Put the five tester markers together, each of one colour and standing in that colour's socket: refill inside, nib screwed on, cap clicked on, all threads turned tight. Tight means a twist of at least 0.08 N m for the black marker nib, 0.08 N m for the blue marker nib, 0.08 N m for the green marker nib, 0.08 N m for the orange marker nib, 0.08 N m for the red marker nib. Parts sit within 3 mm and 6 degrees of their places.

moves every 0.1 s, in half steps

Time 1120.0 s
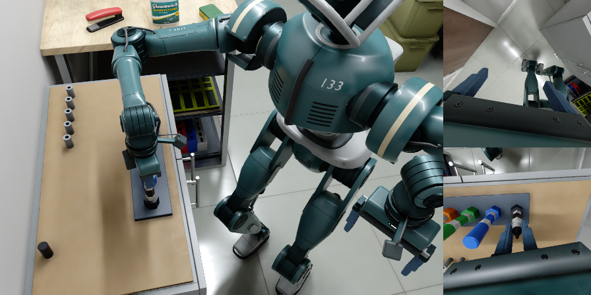C550 R460703391499600500529500404018e445657465 L576668332500600499429500570110e651618339

R500500500500614500492e500500500
R500500500498616499500
R500500500498616499500
R500500500500614500500
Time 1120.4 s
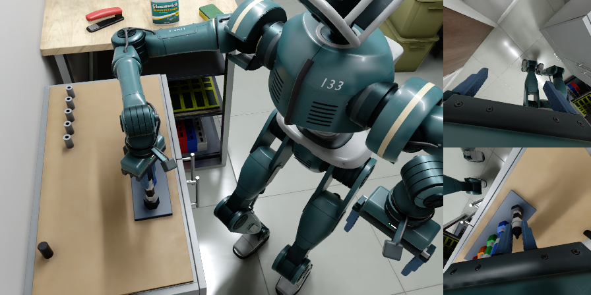C550 R460703391499600499446499416018e445657465 L576668332500600499429500570110e651618339

R500500500500616500500
R500500500498616499500
R500500500498616499500
R500498500500614500500
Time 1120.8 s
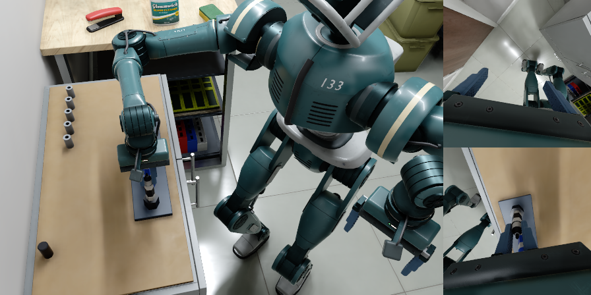C550 R460703391500600500401500487018e445659465 L576668332500600499429500570110e651618339

R501498498500614500500e500500500
R500500500498614499500
R500500500498616499500
R500500500500616500500
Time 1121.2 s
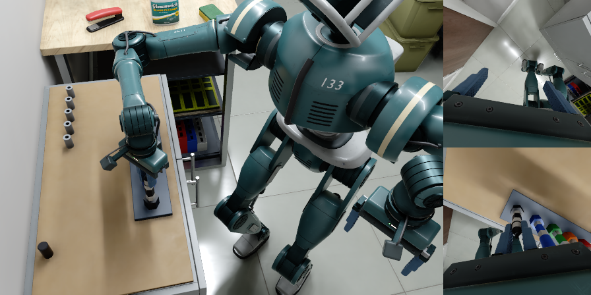C550 R460703391500600500426500568018e445660464 L576668332500600499429500570110e651618339

R501500498500614500500
R501500498498614499500
R502500501498616499500
R502500501500616500500
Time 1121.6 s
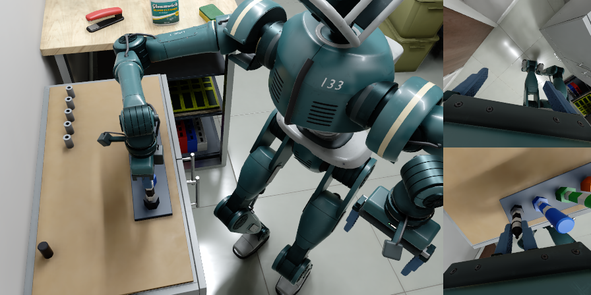C550 R460703391500600499503501600019e445661464 L576668332500600499429500570110e651618339

R500500500500618500500
R498500499500608500500e500502500
R500500500500570500500
R500500500500526500500
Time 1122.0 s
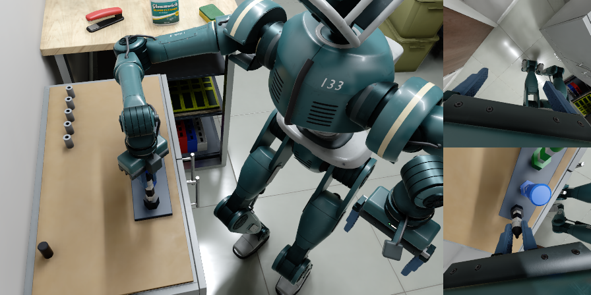C550 R460703391500600500568500573018e446662464 L576668332500600499429500570110e651618339

hold
hold
R500500500500502500522
hold
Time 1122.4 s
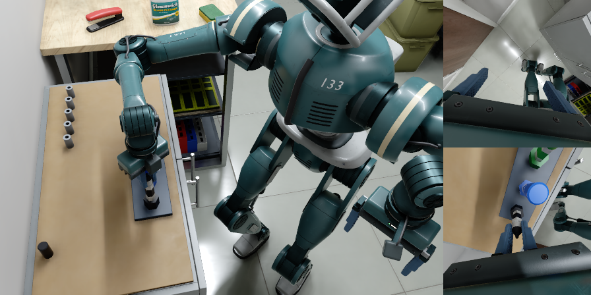C550 R460703391500600500570500571022e446662464 L576668332500600499429500570110e651618339

hold
hold
hold
hold
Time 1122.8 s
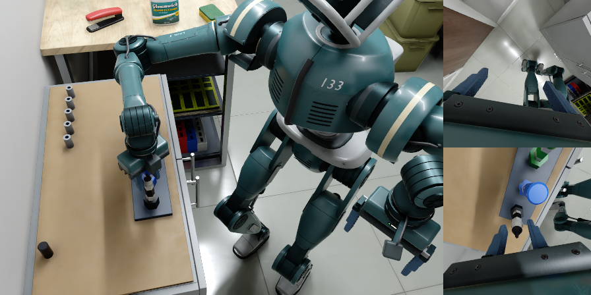C550 R460703391500600500570500571040e446662464 L576668332500600499429500570110e651618339

R500482500
R500450500
R499424497497492501500e492444498
R494408494495478504500e491418500
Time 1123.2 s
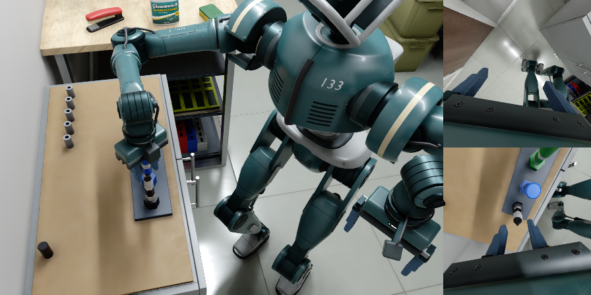C550 R460691391499600498567502575040e445656463 L576668332500600499429500570110e651618339

R474430486494464511500e496440500
R446480469493452512500e500476491
R424522455494442515500
R409544446493436521500
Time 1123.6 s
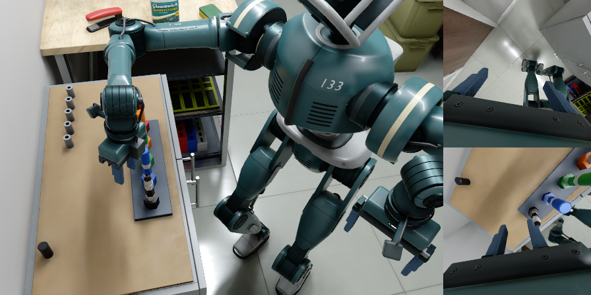C550 R447688383490599492533511594040e444649462 L576668332500600499429500570110e651618339

R402556442494432524500
R399558443497432526500
R400556441499434527500
R400556441500434530500
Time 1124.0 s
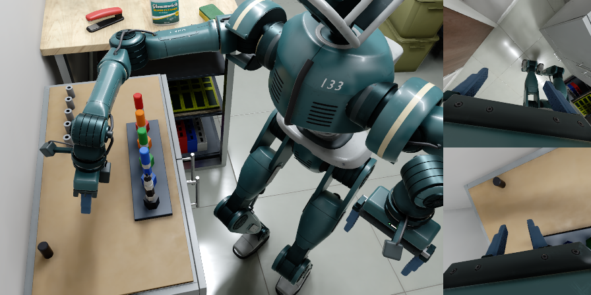C550 R425700370479596482481514597040e446653456 L576668332500600499429500570110e651618339

R400558441502434530500
R399556443503434533500
R415554452504446530500
R441550466504464522500
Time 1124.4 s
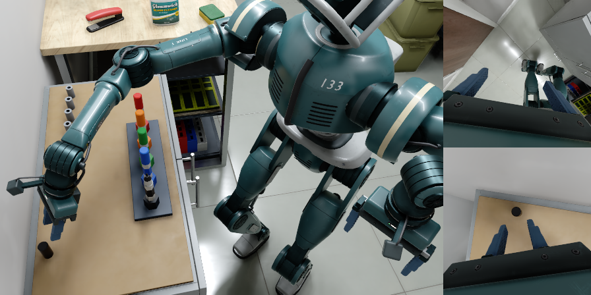C550 R407710360470592474442504582040e449657445 L575668332500600499429500570110e651618339

R468538480502480513500
R488520493
R496506498499498502500
hold
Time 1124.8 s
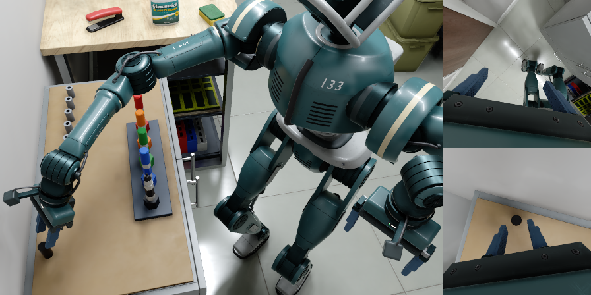C550 R403715357467590472435500576040e451659442 L576668332500600499429500570110e651618339

hold
R497522494
R489544487
R485550485
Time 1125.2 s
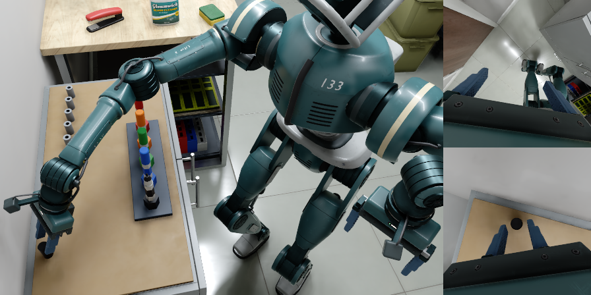C550 R401721356467590472435500576040e453662439 L576668332500600499429500570110e651618339

R486538488
R492522493
hold
hold
hold
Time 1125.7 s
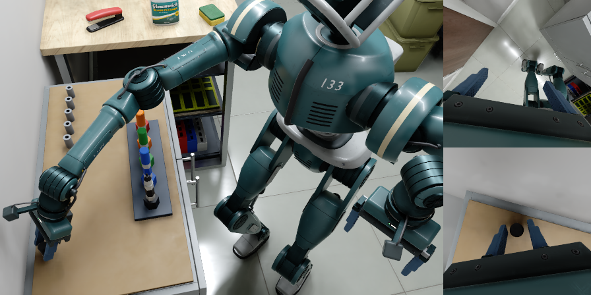C550 R400726354467590472435500576040e456664434 L576668332500600499429500570110e651618339

R500500500500500500460
hold
hold
hold
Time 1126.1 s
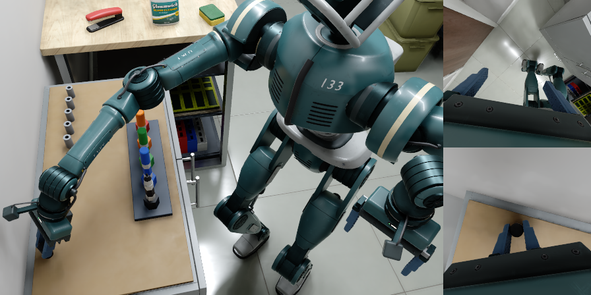C550 R400726354467590472435500576023e456664434 L576668332500600499429500570110e651618339

hold
hold
R502496501
R507478504
R516460509
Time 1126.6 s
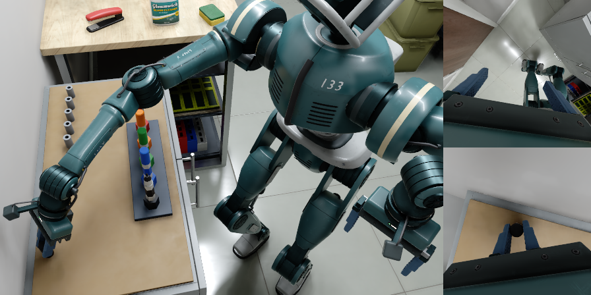C550 R401724354467590472435500576023e455663435 L576668332500600499429500570110e651618339

R536452522
R556454535
R569452544
R586446551
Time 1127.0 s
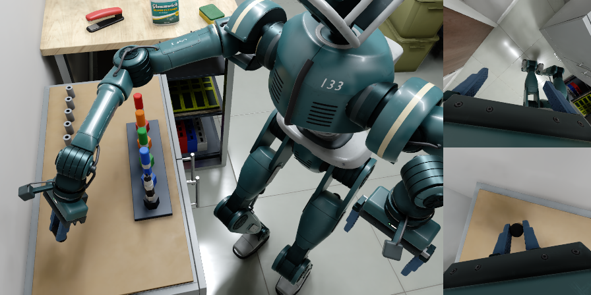C550 R412713361466590471435500576023e448658450 L576668332500600499429500570110e651618339

R593438555
R594436558502500496500
R596436559
R597436557
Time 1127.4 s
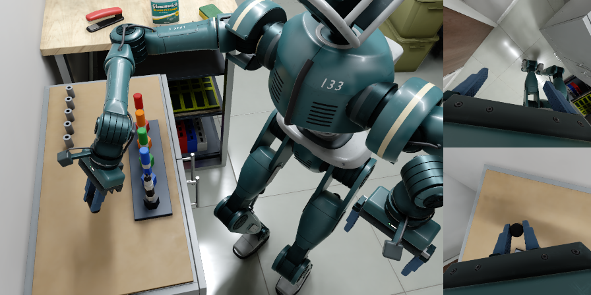C550 R432699374467590472435500576023e444653465 L576668332500600499429500570110e651618339

R593434555
R595434556
R586442551
R574454544
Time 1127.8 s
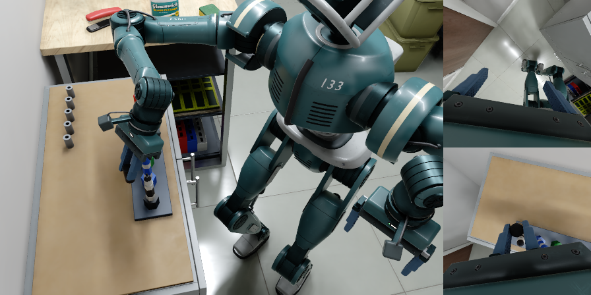C550 R452685386467590472435500576023e444648471 L576668332500600499429500570110e651618339

R550480529
R526516514
R507532504
R500520500
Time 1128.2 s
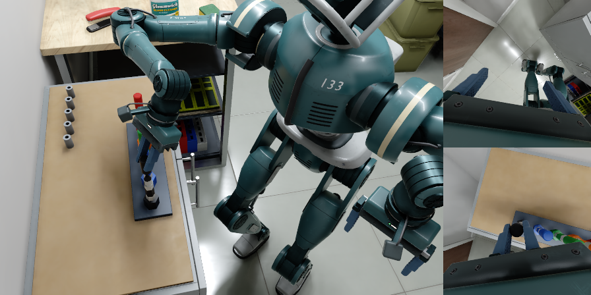C550 R459686390467590472435500576023e444648472 L576668332500600499429500570110e651618339

hold
hold
R501522498
R501542498499500502500
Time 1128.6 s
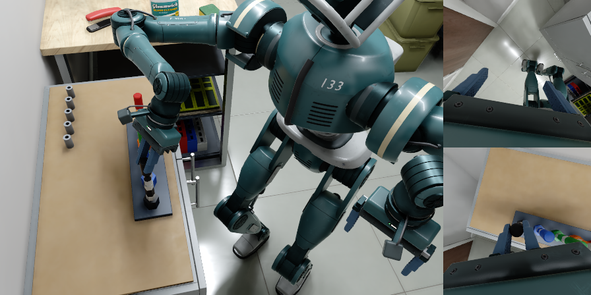C550 R459688390467590472435500576023e444649472 L576668332500600499429500570110e651618339

R500550500e501514507
R500546500
R502538501
R502530501
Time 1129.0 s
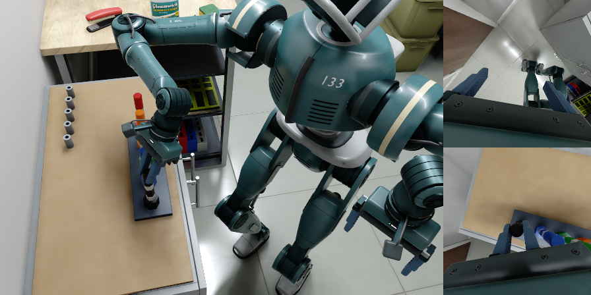C550 R459697390466590471435500576023e444652473 L576668332500600499429500570110e651617338

R502528501
R499532502
R499532502
R499530502
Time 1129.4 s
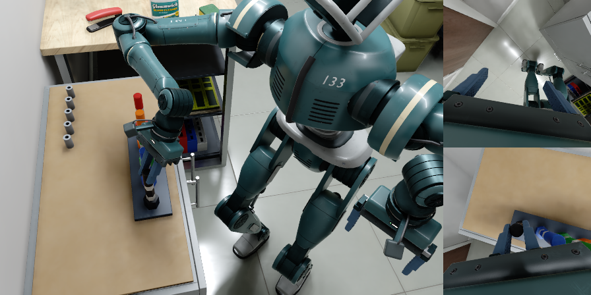C550 R459697390465589470435499576023e444653473 L576668332499600499429500570110e651617338

R500518500505494496500
R500506500505490496500
R500504500502492496500
hold
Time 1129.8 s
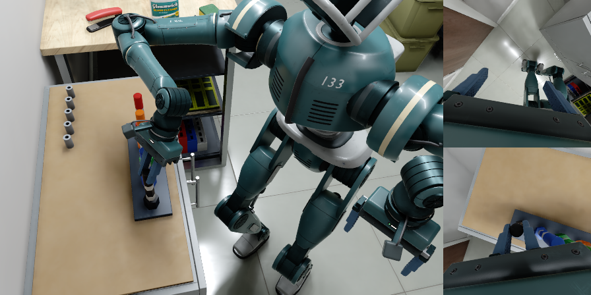C550 R459697390467590470431499573023e444653474 L576668332500600499429500570110e651618338

hold
hold
R500500500500500500500
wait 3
R498500499500500500527
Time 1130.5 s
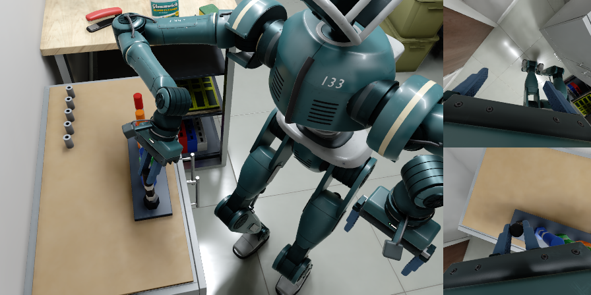C550 R459697390467590470431499573023e444653474 L576668332500600499429500570110e651618338

hold
R500500500
hold
hold
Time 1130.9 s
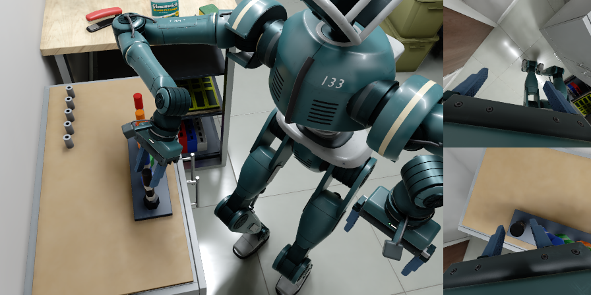C550 R459697390467590470431499573050e444653474 L576668332500600499429500570110e651617338

hold
hold
R505484503501500498500
R513462509
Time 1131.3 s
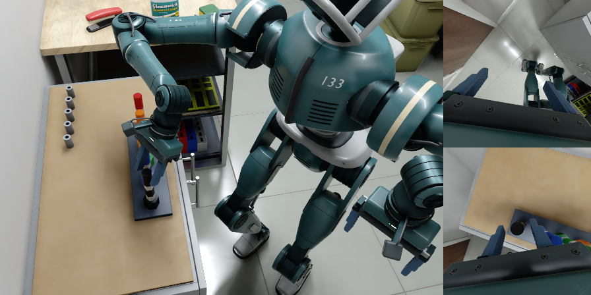C550 R460695391468590470431499573050e444652474 L575668332500600499429500570110e651618338

R519452510506500494500
R522454510511500488500
R544452510523500474500
R573444517536502463500
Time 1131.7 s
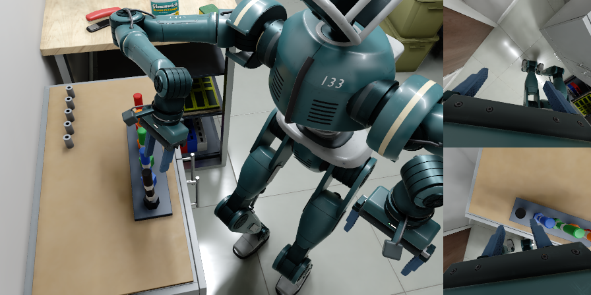C550 R468684393481597482431500573050e444647470 L575668332500600499429500570110e651618338

R575448518536500463500e505462444
R559458513528500470500e506456464
R532476508517500482500e505472478
R512492504e502490492
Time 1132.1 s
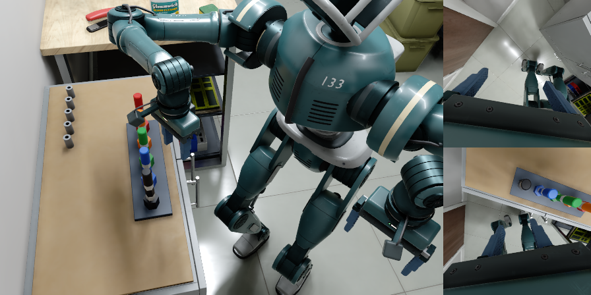C550 R479676396500600500431500572050e445639461 L576668332500600499429500570110e651618338

hold
hold
hold
hold
